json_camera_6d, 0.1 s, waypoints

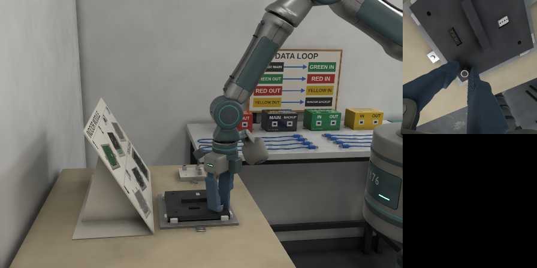R 56 185 1062, -2 96 26, 62 -20 76, 24. Base. Camera 498, 2 -96 -27
{"arm": {"position": [0.056, 0.185, 1.062], "rotation": [-0.787, -0.178, 0.591, 0.617, -0.196, 0.762], "gripper": 0.024}, "base": [0.000, 0.000, 0.000]}

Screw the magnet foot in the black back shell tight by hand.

{"arm": {"position": [0.052, 0.185, 1.062], "rotation": [-0.984, -0.063, 0.165, 0.176, -0.255, 0.951], "gripper": 0.012}, "base": [0.001, 0.000, 0.000]}
